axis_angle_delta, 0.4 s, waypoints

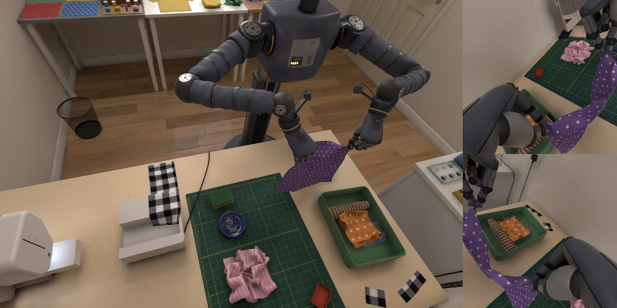R 514 -159 1044, -6 19 -98, 91 41 2, 0, tips 14 40 126, 17 51 125, 6 45 63, -10 43 56, -22 42 51. L 520 39 1045, -7 -18 -98, -88 47 -3, 0, tips 13 -42 125, 16 -53 126, 6 -45 62, -10 -43 56, -22 -42 51. Base. Camera 874 -573 1677, -54 23 -81, 28 96 8

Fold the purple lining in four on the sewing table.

right position: -0.1 3.2 -0.1; thumb: 0.5 2.9 -1.2; index: 0.5 -2.5 -1.2; middle: 0.0 0.0 0.1; ring: 0.0 0.0 0.0; little: 0.0 0.0 0.0
left position: 0.0 3.8 -0.2; gripper: 0.0; thumb: 0.5 -2.4 -1.0; index: 0.5 2.5 -1.2; middle: 0.0 0.1 0.1; ring: 0.0 0.0 0.0; little: 0.0 0.1 0.0
base: 0.0 0.0 0.0
